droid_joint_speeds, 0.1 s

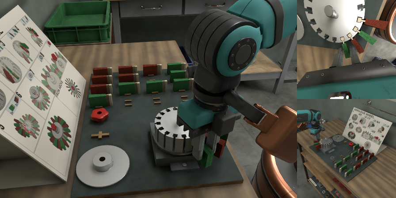R joints -27 8 100 0 72 -92, 653 297 75, 0 0 -100, -88 -48 0, 22. Camera 755 647 441, 2 -82 -57, -100 -1 -1

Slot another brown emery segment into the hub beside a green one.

[0.01, -0.05, -0.17, 0.00, 0.18, 0.03, 0.80]
